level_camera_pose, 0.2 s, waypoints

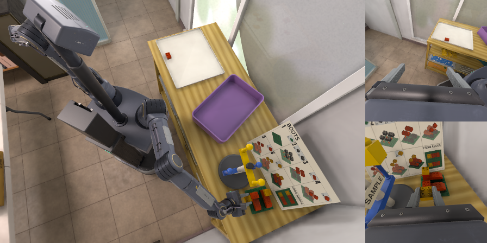R 360 1034 -33, 83 53 19, 22 1 -98, 30. L -622 839 810, 61 62 50, 63 0 -77, 110. Base. Camera 1156, 2 94 35, 100 -2 0
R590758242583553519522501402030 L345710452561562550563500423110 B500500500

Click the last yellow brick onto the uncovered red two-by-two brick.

R591759242583553519522501402000
